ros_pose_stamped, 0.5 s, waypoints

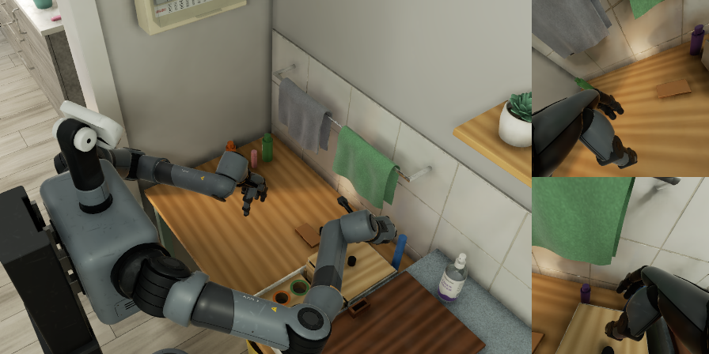R 699 -197 171, 7 34 -94, 98 -21 -1, 55, tips 17 11 124, 27 83 125, 6 83 125, -13 40 67. L 509 114 139, -13 -10 -99, -87 -47 16, 68, tips 17 -4 124, 27 -89 125, 6 -89 125, -13 -40 67. Base. Camera -88 -843 1354, 40 59 -70, 83 -56 0
right_pose: {position: {x: 0.6993, y: -0.1967, z: 0.1706}, orientation: {x: -0.768, y: -0.616, z: -0.136, w: 0.114}}
right_gripper: {position: 0.0552}
right_thumb: {thumb_x: 0.0171, thumb_y: 0.0111, thumb_z: 0.1237}
right_index: {index_x: 0.0268, index_y: 0.0829, index_z: 0.1249}
right_middle: {middle_x: 0.0056, middle_y: 0.0827, middle_z: 0.1248}
right_ring: {ring_x: -0.0131, ring_y: 0.0397, ring_z: 0.0670}
left_pose: {position: {x: 0.5089, y: 0.1137, z: 0.1391}, orientation: {x: 0.858, y: -0.507, z: -0.030, w: 0.077}}
left_gripper: {position: 0.0683}
left_thumb: {thumb_x: 0.0166, thumb_y: -0.0042, thumb_z: 0.1235}
left_index: {index_x: 0.0274, index_y: -0.0887, index_z: 0.1250}
left_middle: {middle_x: 0.0056, middle_y: -0.0891, middle_z: 0.1245}
left_ring: {ring_x: -0.0131, ring_y: -0.0402, ring_z: 0.0667}
base: {forward: 0.0000, left: 0.0000, turn_left: 0.000}

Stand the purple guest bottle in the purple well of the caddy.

right_pose: {position: {x: 0.7502, y: -0.1336, z: 0.1083}, orientation: {x: -0.896, y: -0.371, z: -0.215, w: 0.114}}
right_gripper: {position: 0.0554}
right_thumb: {thumb_x: 0.0171, thumb_y: 0.0110, thumb_z: 0.1237}
right_index: {index_x: 0.0268, index_y: 0.0827, index_z: 0.1244}
right_middle: {middle_x: 0.0056, middle_y: 0.0825, middle_z: 0.1248}
right_ring: {ring_x: -0.0130, ring_y: 0.0399, ring_z: 0.0673}
left_pose: {position: {x: 0.5743, y: 0.2345, z: 0.1396}, orientation: {x: 0.899, y: -0.431, z: -0.068, w: 0.042}}
left_gripper: {position: 0.0682}
left_thumb: {thumb_x: 0.0165, thumb_y: -0.0039, thumb_z: 0.1236}
left_index: {index_x: 0.0271, index_y: -0.0890, index_z: 0.1250}
left_middle: {middle_x: 0.0056, middle_y: -0.0894, middle_z: 0.1245}
left_ring: {ring_x: -0.0132, ring_y: -0.0402, ring_z: 0.0662}
